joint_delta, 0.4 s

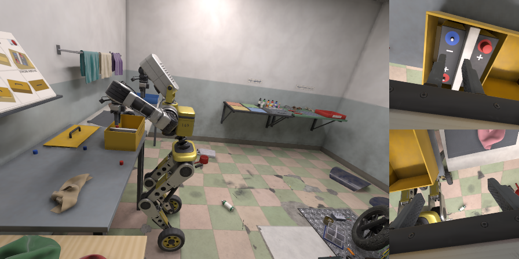R joints 169 76 -126 123 -51 115 -130, 254 -320 1081, 0 0 -100, 0 -100 0, 110. L joints 126 23 -106 109 -59 80 76, 357 46 987, 0 0 -100, -4 -100 0, 29. Torso joints 318. Base. Camera 70 1156 1400, -17 -92 -35, -98 13 13

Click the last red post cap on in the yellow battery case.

R500499500500500500500500 L530667487630485534473503
